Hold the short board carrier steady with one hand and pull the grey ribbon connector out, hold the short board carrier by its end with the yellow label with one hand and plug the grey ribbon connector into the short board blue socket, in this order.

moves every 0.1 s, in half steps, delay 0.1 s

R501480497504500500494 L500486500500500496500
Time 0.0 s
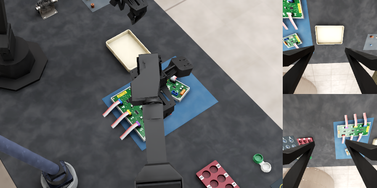C557 R496769407500600499447501585066 L479776497499600500447499585066

R506488499503502501500 L504494494498506495500
R513500501501504502494 L510508482491514495500
R528512503500508504500 L517520470483524492500
R539522504496512506496 L527530462475534489500
R553532507495518509500 L533538457469542479500
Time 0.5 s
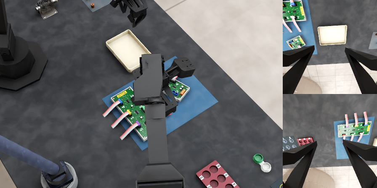C557 R498770408499600498449501586052 L480777495501600495455505589066

R562540507494522511496 L540542452463550471500
R571546507496526515500 L541542449458552460500
R576550508497528517495 L541540449456552452500
R576552508498530521500 L540534452459548444500
R571554507499532522496 L541528455466542434500
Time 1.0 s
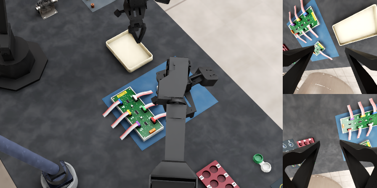C557 R510778409490599495462501592043 L487786485516593467495534594066

R566556505500534524500 L542532457474536426500
R563560504501536526496 L543540459481530423500
R562562505499536527500 L542550461496524423500
R559564504499536527496 L542560466511516423500
R553562505498532525500 L537572470527510433500
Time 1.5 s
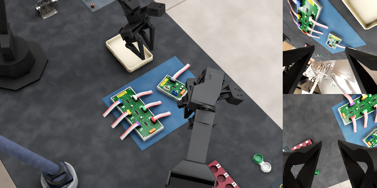C557 R522790410473596497483498599031 L496795476545572448539537584066

R544560505498528521495 L532578474537508446500
R534550502498522516500 L525574482536504464500
R523540503499516512500 L518566487532502479500
R514526502500512509500 L509548491522500490500
R508514503
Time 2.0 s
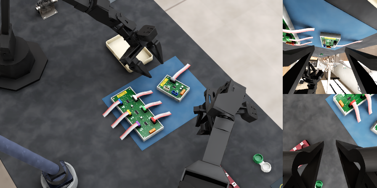C557 R529801411461592500499499600026 L501809472564565460552502585066

hold
hold
L502498499
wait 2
L504498498
L516510493500502500500
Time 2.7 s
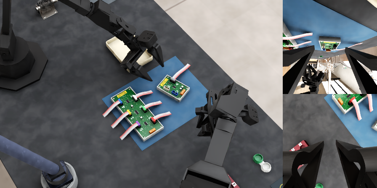C557 R530803411460592501501499600026 L502812472564567462552499585066

L529520487501504502500
L537524481503508501500
L538522477500510500500
L536516477
L532508479499504498500
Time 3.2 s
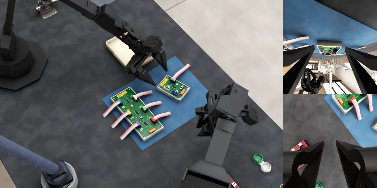C557 R530803411460592501501499600026 L505817470562568461554499584066

L528502485
L523498488
L519494494
L515490495500500496460
L512488497500500496460
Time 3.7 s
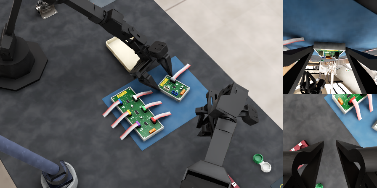C557 R530803411460592501501499600026 L508820467560569459556500583066

L510488498500500496460
L511488500500500496490
L510488498500500496490
L510488498500500496490
hold
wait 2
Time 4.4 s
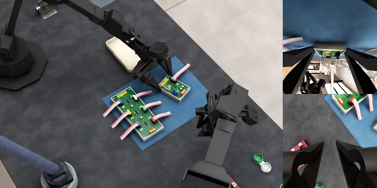C557 R530803411460592501501500600026 L509820467561568459556499583059

hold
R501492506502500499500 L517488490500506496500
R500492509504500500500 L530486478500516496500
R498494514504498500500 L546484460498528496500
R495492518506496499500 L556484444498540496500
R493494519 L560484429498550496500
R490496518507496501500 L560486418500556496500
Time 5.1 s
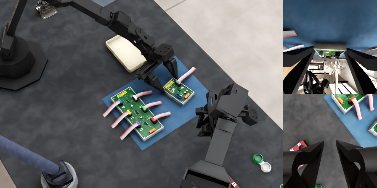C557 R530804412460591501501500600026 L514820463556568453565499576059

R492496517507496501500 L551486409500560496500
R495496518 L542486402500562496500
R495496518507496501500 L529486395500564496500
R493496519 L519488391500564496500
R493496519 L507488394500560496500
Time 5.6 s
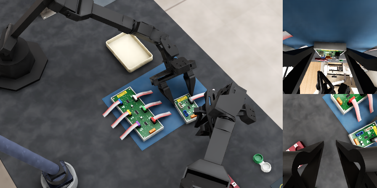C557 R528806413458591501499499600026 L523819447534568435589499546059

R493496519506496499500 L500488402500554496500
R493494519 L494488417499544498500
R494492516 L493490435499534498500
R495490513 L490502463502522499500
L489514485504512500500
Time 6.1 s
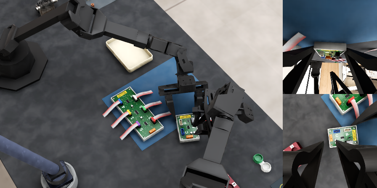C557 R527808415458591500497498600026 L523819430511567427599498514059

L491516495505506502500
L489516496
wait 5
R499502536505498502500 L496510500503504501500
R498516560 L502504504502502499500
R496524570503496503500 L502502505
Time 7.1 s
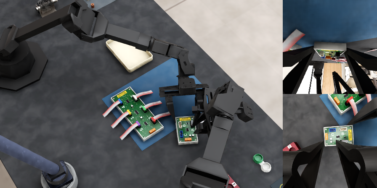C557 R527808417458591501496497600026 L523819429509568427599498511059

R494522564
R494510546 L502502505502500499500
hold
hold
hold
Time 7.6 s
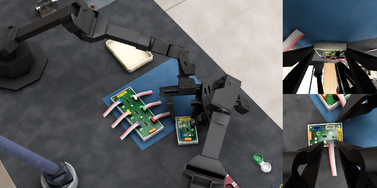C557 R527814426457590500495498600026 L523819429509568427599499510059

hold
hold
R496484506
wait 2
R495494504
R495504504502500499500 L502504505502502499500
R495508502
R495506504
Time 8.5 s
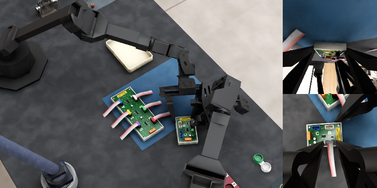C557 R527815426457590500495497600026 L523819429509568427599499510059

hold
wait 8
R494502501499500498500
hold
hold
hold
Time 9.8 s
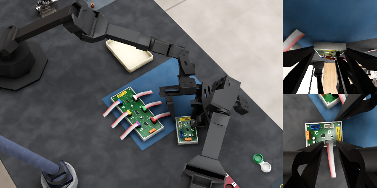C557 R527816426457590500495497600026 L523819429508568427599499510059

hold
R493498503
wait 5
R493496503503500501474 L493526503506502504500
L486546502510504507500
L484550503
hold
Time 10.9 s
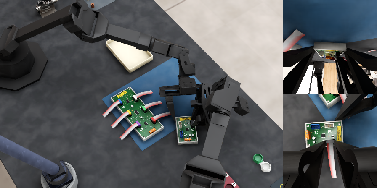C557 R527817427457590501496497600017 L523819429508568427599499510060

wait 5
R495470504504500498500
R497450508507500497500
R498434510511500495500
R499422512
R499416512514498496500
R497414512
R497418512
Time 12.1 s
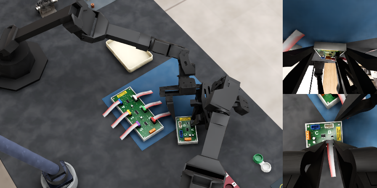C557 R527815426458591500497498600016 L523819429508568427600499510059

hold
hold
R499430512
hold
hold
hold
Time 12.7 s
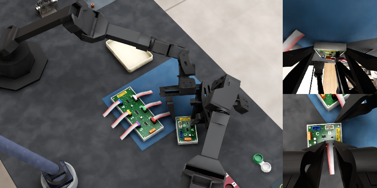C557 R527814426457590500496498600016 L523819429508568427600499510059

hold
R501436502514502498500 L491530504506502504500
R503436492518502496500 L497514503503502501500
R506432475533498496500 L498510505
R510424463550490493500
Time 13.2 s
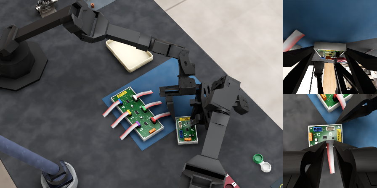C557 R526814426457590501496497600016 L523819429508568427600499510059

R510418454568470485500 L500510504
R509416452576448475500 L500510504503500501500
R502422455572424461500
R494428461563412450500
R488434468554404440500
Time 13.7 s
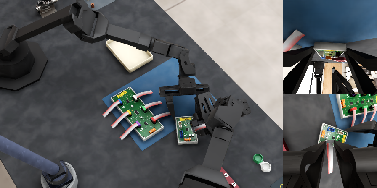C557 R527808416462589524462462584016 L523819429508568427600499510059

R483438477547402435500
R479442483541400431500
R480446489534400430500
R479450492529398428500
R478452495525398428500
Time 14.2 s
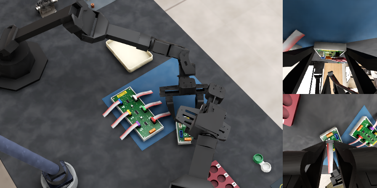C557 R525805411483595527407475527016 L523819429508568427600499510059

R478456499518398428500
R477462502512396429500
R478480505500396432500
R478496510488394433500
R480498513478394437500
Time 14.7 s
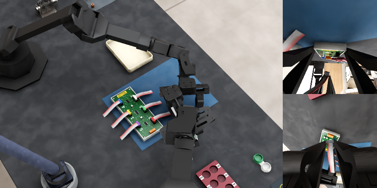C557 R521805410507596527412519457016 L523819429508568427600499510059

R479504516468396440500
R481508522460396446500
R482508523456398450500
R485510524454406461500
R486512524456418471500
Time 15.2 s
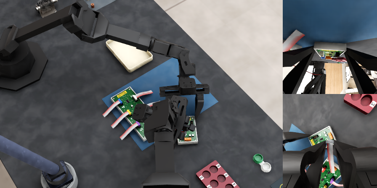C557 R518808412528595516474524406016 L523819429508568427600499510059

R492514521468444482500
R495514518481470491500
R496506515491488495500
hold
hold
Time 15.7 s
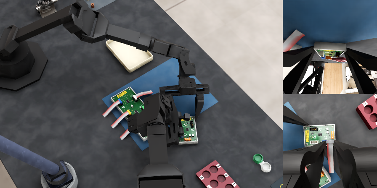C557 R516813414533594507505505400016 L523819429508568427600499510059

hold
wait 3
R498492516504498498500
R498496525505498496500
R497500528
R496500526
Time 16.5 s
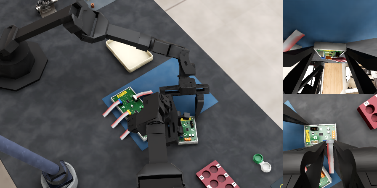C557 R516813415534594507506505400016 L523819429508568427600499510059

hold
hold
hold
hold
hold
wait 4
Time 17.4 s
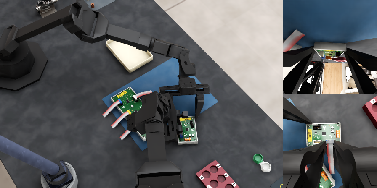C557 R516815417535593507506505400016 L523819429508568427600499510059

R500494504503500497500
R498502501
R497504499501500497500
R497506497
R497506497499500498500
R495508498498500501500
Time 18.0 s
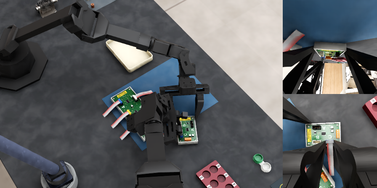C557 R516816417536593507506505400016 L523819429508568427600499510059

hold
R495506498498500501500
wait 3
R495514494495502502500
R494522492493502503500
R492532488491504504500
R491540484489504505500
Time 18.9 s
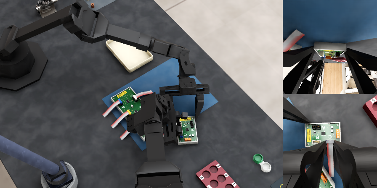C557 R516817417536593507506505400016 L523819429508568427600499510059

R490540483
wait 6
R492530486494504505500
R494526487494502505500
R493532484
R491540480493504508500
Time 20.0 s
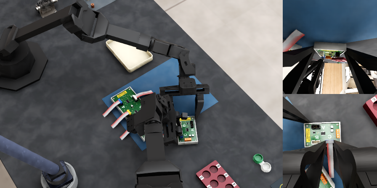C557 R516817417536593506506504400016 L523819429508568427600499510059

R490542478
R490538478490504507500
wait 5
R495516489495502502500
R499496498500500500500
R502474505506500499500
R502458510511500500500
R501454513
R501452513
hold
hold
R500462511509500500516 L501502502501500497500
R499464507 L503494501
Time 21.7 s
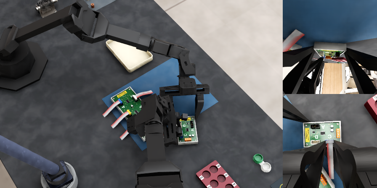C557 R516818417536593507506505400016 L523819429508568427599499510059

R500446504 L502492499
R498420501511500500500 L502492499501500497500
R499396487
R500376471 L505488502500500496500
R500374456 L510468513499494492500
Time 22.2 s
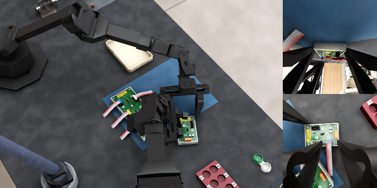C557 R516813415536593507506505400032 L523819429508567427599499510059

R503380448509500500500 L519448527498486490500
R504394450 L521444552498472490500
R505410458 L524444579500458489500
R505430472 L520444598498448490500
L513446606498442490500
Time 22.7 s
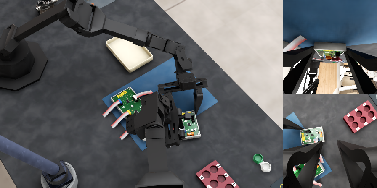C557 R517800407536593507506505400032 L524819435518567428597499523059

L500446607498438490500
L486446605500436489500
L473448600500436489500
L461450594500436491500
L454452584499440492500
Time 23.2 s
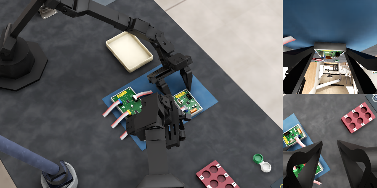C557 R517799405536593507506505400032 L520819455545568441580499560059

L453452576499444492500
L459454560498454490500
L466460546499466492500
L476484529501480497500
L481506515502490504500
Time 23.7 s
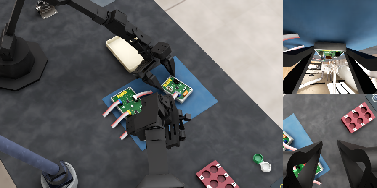C557 R517799405536593507506505400032 L510820467560568458558499581059

L490506507
L491506504
hold
hold
L502488504501500497510
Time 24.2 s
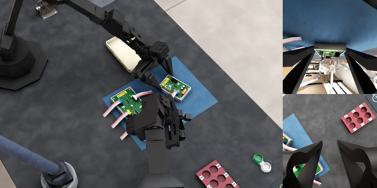C557 R517799405536593507506505400032 L509820468561568459555500583059

L507468506501500493500
L503440512501498488500
L497410519499496483500
L484380527499494478500
L472366535500492476500
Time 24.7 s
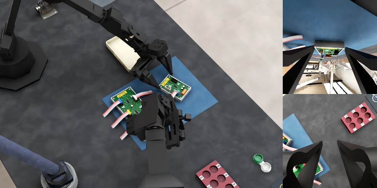C557 R517799405536593507506505400032 L508817469562567460555499584066

L465372535500492476500
L466388533499492478500
L478414523
hold
L495456504
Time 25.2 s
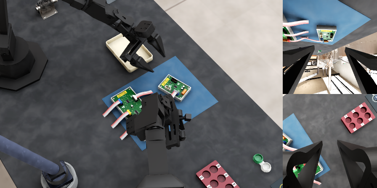C557 R517799405536593507506505400032 L503802474569562463551494586066

hold
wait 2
L500466500500500491500
hold
hold
L503464501
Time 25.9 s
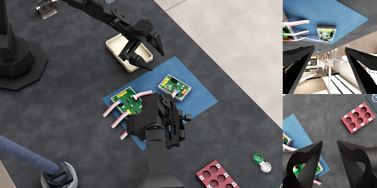C557 R517799405536593507506505400032 L502801475570561463551493586066

hold
hold
hold
hold
hold
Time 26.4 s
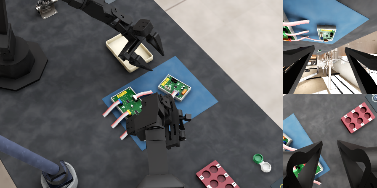C557 R517799405536593507506505400032 L502801475570561463551493586066

hold
hold
hold
hold
hold
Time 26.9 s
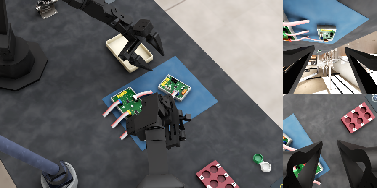C557 R517799405536593507506505400032 L502801475570561463551493586066

done
